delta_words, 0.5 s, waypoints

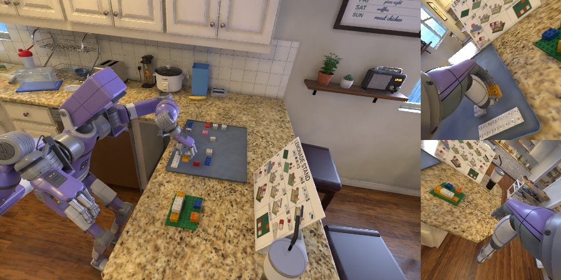R -336 537 383, 0 100 0, 96 0 -28, 96, tips 15 -12 123, 21 106 124, 4 106 125, -13 107 122. L -71 713 837, 0 100 1, -100 0 9, 25, tips 15 -26 124, 24 -67 125, 6 -67 124, -10 -42 56. Base. Camera 782, 5 58 81, 100 -8 0

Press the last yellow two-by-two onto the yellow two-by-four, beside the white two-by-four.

R near 1 L left 9 up 16 near 194 tipnear 1 cw 2 close 15t504465485i498519494m499517493r500500500 B500500500
